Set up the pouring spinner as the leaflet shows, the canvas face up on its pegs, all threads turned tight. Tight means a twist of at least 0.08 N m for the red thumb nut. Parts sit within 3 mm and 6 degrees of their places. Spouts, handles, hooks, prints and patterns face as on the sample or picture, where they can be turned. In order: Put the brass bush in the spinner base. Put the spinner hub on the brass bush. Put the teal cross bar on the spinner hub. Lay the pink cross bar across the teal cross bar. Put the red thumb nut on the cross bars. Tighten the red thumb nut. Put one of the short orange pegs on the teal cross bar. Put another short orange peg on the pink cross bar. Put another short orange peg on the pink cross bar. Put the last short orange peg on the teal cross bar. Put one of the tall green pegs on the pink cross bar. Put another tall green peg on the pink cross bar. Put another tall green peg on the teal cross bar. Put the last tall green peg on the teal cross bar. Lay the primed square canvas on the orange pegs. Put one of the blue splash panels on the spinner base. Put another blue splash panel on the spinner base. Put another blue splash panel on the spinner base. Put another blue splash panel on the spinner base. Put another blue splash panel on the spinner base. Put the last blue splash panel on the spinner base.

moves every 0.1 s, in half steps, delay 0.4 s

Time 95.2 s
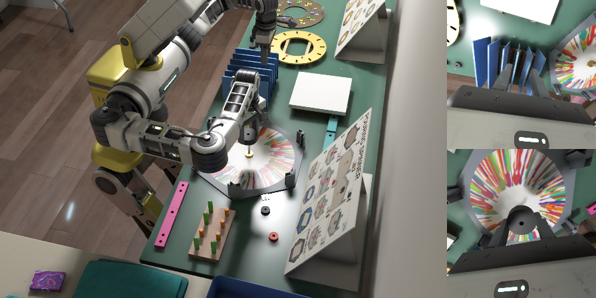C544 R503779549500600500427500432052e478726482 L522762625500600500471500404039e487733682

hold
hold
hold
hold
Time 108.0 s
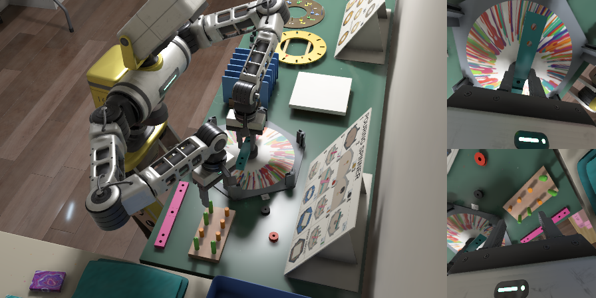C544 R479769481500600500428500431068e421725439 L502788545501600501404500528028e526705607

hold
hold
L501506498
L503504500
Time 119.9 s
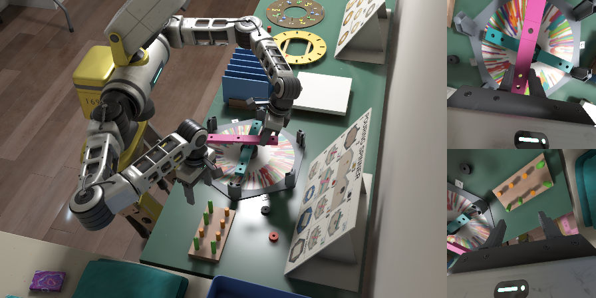C544 R467769485500600500443500418068e411727441 L515779545468595506517499599028e507724609

L500510500
L500504500
hold
hold
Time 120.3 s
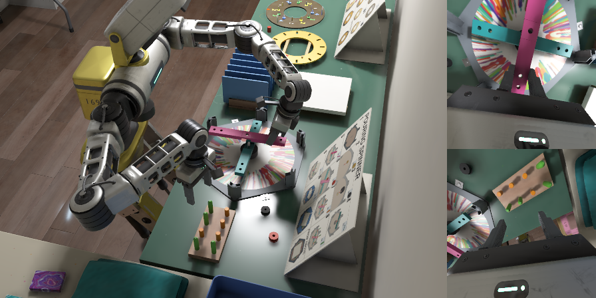C544 R467769485500600500443500418068e411727441 L520783547467594510529500596028e507727607

hold
hold
L503510500
L506522499499502502500
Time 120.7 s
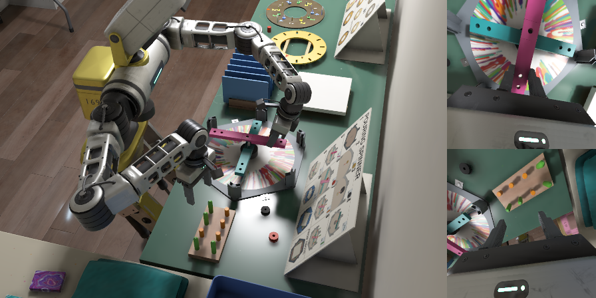C544 R467770485500600500443500418068e411727441 L520784547467594510528500596028e507727607

L504532498500502503500
L502534497
L501532498
L502524501
L500514500
hold
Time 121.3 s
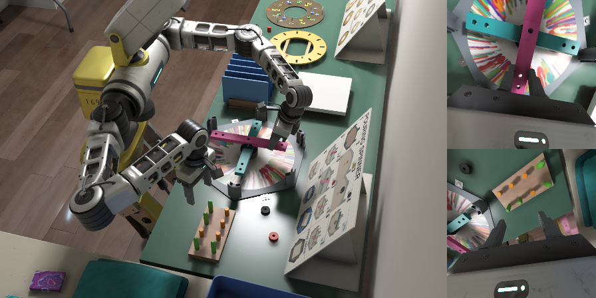C544 R467770485500600500443500418068e411727441 L521788547466593510529500596028e507730605

L500500500
hold
hold
L500502500
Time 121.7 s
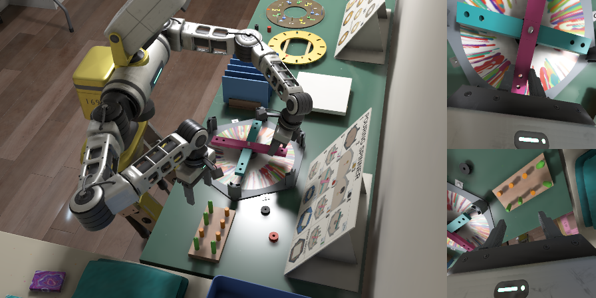C544 R467770485500600500443500418068e411727441 L521794547466593510529500596028e507733605

L500504500
hold
L500502500500500500513
hold
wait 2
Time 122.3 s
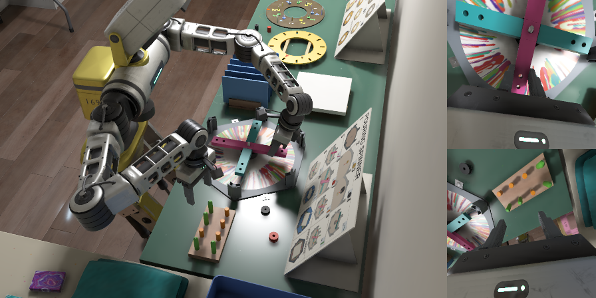C544 R467770485500600500443500418068e411727441 L521794547466593510529500596028e506733604

L500498500
L500488500
L499472502e501478508
L498446509500496497500
L499428522501492496500
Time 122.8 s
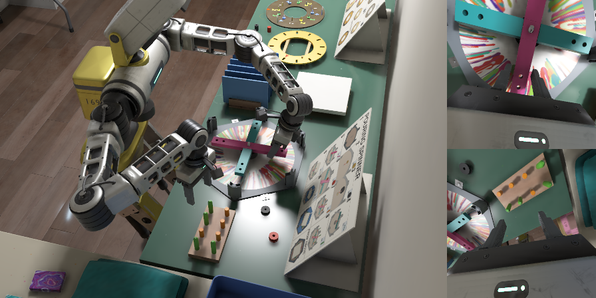C544 R467770485500600500443500418068e411727441 L521794547466593510529500596041e506734604

L494420544503486492500
L493424562506480492500
R500500500 L490434578506474489500e504450591
L489446587504470488500e495454605
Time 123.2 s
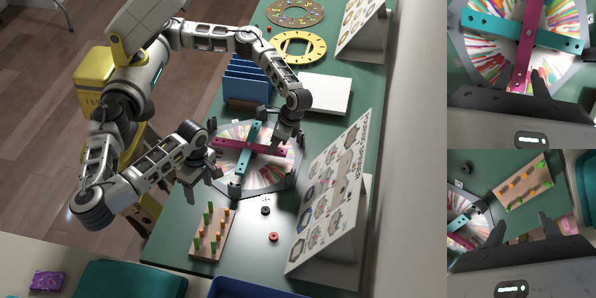C544 R467770485500600500443500418068e411728441 L521788548466594510528500596041e507729606

L487456593505468486500e488464604
L487464596507468488500e480476605
L487472596505468486500e472478602
L487478599504466488500e465484602
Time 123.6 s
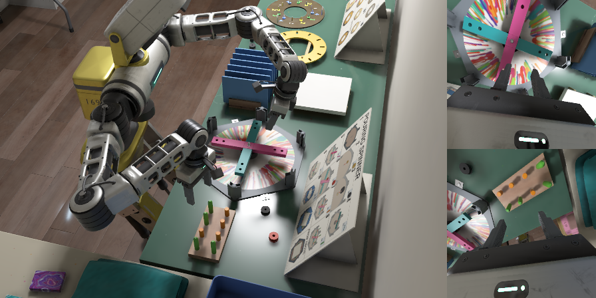C544 R468770485500600500443500418068e411727441 L520772560472595509514495599041e508720622

L487482599503466487500e458492601
L489486597503466487500e452498596
L489490597501466488500e445502592
L489492597501466488500
